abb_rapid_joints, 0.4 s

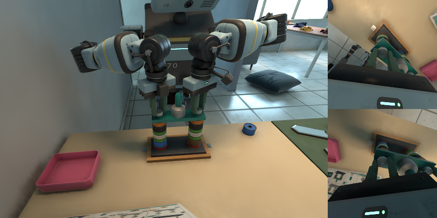R joints 122 27 -80 91 92 -101 -144, 538 -122 198, 0 0 -100, -47 88 0, 27. L joints 137 12 -100 82 106 -86 100, 536 18 199, 1 1 -100, 53 -85 0, 27. Torso joints 361. Base. Camera 996 -117 511, -83 3 -56, 5 100 -2
T_ROB_R: MoveAbsJ [122.2,27.5,-79.9,91.4,92.0,-101.1,-143.9], vmax, fine, tool0;
T_ROB_R: g_MoveTo 26.7;
T_ROB_L: MoveAbsJ [136.8,11.6,-100.4,81.6,106.5,-86.1,100.1], vmax, fine, tool0;
T_ROB_L: g_MoveTo 26.7;
Set_torso [360.9];
Set_base [0.0,0.0,0.0];

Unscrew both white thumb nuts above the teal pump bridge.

T_ROB_R: MoveAbsJ [122.2,27.2,-79.9,91.2,92.0,-101.4,-138.4], vmax, fine, tool0;
T_ROB_R: g_MoveTo 18.2;
T_ROB_L: MoveAbsJ [136.5,11.9,-99.9,81.7,105.6,-86.5,94.7], vmax, fine, tool0;
T_ROB_L: g_MoveTo 18.5;
Set_base [0.0,0.1,0.0];
